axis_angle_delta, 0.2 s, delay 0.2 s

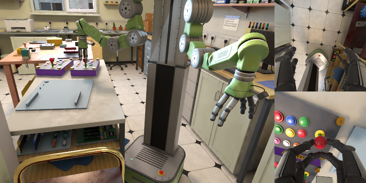R 101 -612 116, 6 -4 -100, 58 81 1, 26, tips 18 -20 145, 18 22 145, -18 4 139, -18 -5 139. L 417 461 139, 0 0 -100, 79 -62 0, 126, tips 18 74 147, 18 -74 147, -18 -74 147, -18 74 147. Base. Camera 1109 442 494, -80 -45 -41, -50 86 3

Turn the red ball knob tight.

right position: -1.5 -0.8 0.3; rotation: 0.00 0.00 -1.00 54.3; gripper: 1.2; thumb: 0.0 4.3 -2.8; index: 0.0 -5.7 -4.5; middle: 0.0 -3.7 -3.2; ring: 0.0 3.8 -3.2
left position: 0.0 0.0 0.0; rotation: -1.00 0.08 0.01 0.1
base: 0.0 0.0 0.0
